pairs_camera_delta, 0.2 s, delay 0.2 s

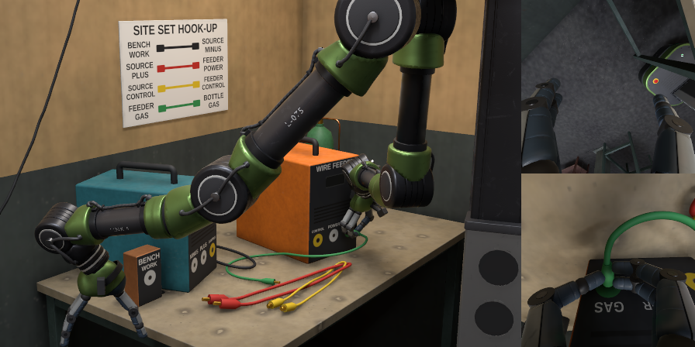R 276 179 2034, -19 89 41, -70 17 -69, 8, tips 0 -12 127, 12 12 129, -12 12 130. L -308 316 1359, -2 97 25, 98 -3 19, 126, tips 0 75 145, 12 -74 147, -12 -74 147. Base. Camera 712, 0 -97 -24

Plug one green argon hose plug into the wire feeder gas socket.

R: position x=-13 y=-5 z=+14 rotation rx=+0.1 ry=-0.2 rz=+0.0 grip=-8 thumb thumb_x=+0 thumb_y=+15 thumb_z=-11 index index_x=+0 index_y=-13 index_z=-7 middle middle_x=+0 middle_y=-13 middle_z=-7 | L: position x=+0 y=+0 z=+0 | base forward=+0 left=+0 turn_left=+0.0
